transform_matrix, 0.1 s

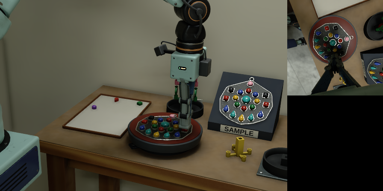R 482 -278 70, 0 0 -100, 100 -6 0, 0. Base. Camera -563 -524 575, 88 30 -38, 33 -94 2
matrix: 0.057 0.998 -0.005 0.482 0.998 -0.057 0.003 -0.278 0.002 -0.005 -1.000 0.070; gripper: 0.000
base: 0.000 0.000 0.000

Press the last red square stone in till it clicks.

matrix: 0.005 1.000 -0.005 0.480 1.000 -0.005 0.002 -0.278 0.002 -0.005 -1.000 0.090; gripper: 0.040
